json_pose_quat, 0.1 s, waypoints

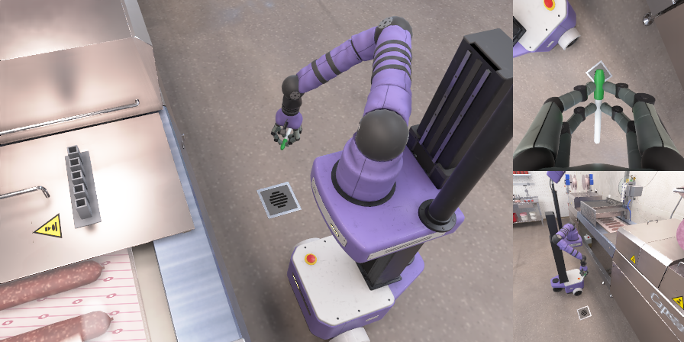R 74 -414 611, 0 -1 -100, 81 -59 0, 8, tips 19 -11 146, 18 14 146, -18 10 146, -18 -11 146. Camera 578 511 1838, -23 -54 -81, -94 34 5
{"arm": {"position": [0.074, -0.414, 0.611], "rotation": [0.004, 0.891, 0.454, -0.003], "gripper": 0.008, "thumb": [0.019, -0.011, 0.146], "index": [0.018, 0.014, 0.146], "middle": [-0.018, 0.010, 0.146], "ring": [-0.018, -0.011, 0.146]}}

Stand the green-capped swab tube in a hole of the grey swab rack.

{"arm": {"position": [0.100, -0.413, 0.687], "rotation": [0.000, 0.921, 0.391, -0.001], "gripper": 0.000, "thumb": [0.019, 0.003, 0.140], "index": [0.018, -0.004, 0.139], "middle": [-0.018, -0.007, 0.138], "ring": [-0.017, 0.004, 0.140]}}
